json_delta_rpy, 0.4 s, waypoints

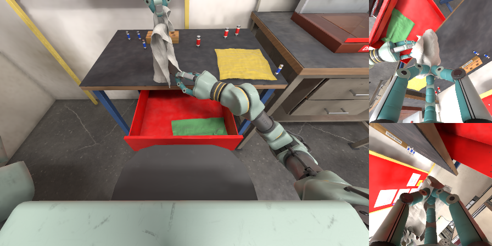R 518 10 885, 62 77 -12, -78 62 -3, 0, tips 0 -9 148, 5 6 149, -5 5 148. L 522 56 1084, 27 -3 -96, 29 96 5, 4, tips 0 10 145, 9 -4 144, -8 -5 144. Base. Head 0 55. Camera 105 -9 1185, 56 1 -83, 0 -100 -1

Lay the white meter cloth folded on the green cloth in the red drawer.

{"right": {"position": {"x": -17.6, "y": -41.2, "z": 31.9}, "rotation": {"roll": -16.9, "pitch": 7.1, "yaw": 5.7}, "grip": 0.11, "thumb": {"thumb_x": 0.0, "thumb_y": 19.3, "thumb_z": -10.5}, "index": {"index_x": -22.0, "index_y": -15.1, "index_z": -17.0}, "middle": {"middle_x": 20.9, "middle_y": -14.1, "middle_z": -16.0}}, "left": {"position": {"x": -3.0, "y": 35.1, "z": -24.8}, "rotation": {"roll": -4.9, "pitch": -1.2, "yaw": -9.4}, "grip": 0.00, "thumb": {"thumb_x": 0.0, "thumb_y": -10.0, "thumb_z": -5.8}, "index": {"index_x": -13.4, "index_y": 7.2, "index_z": -8.6}, "middle": {"middle_x": 14.0, "middle_y": 7.8, "middle_z": -8.8}}, "base": {"forward": -0.1, "left": 0.0, "turn_left": 0.0}}
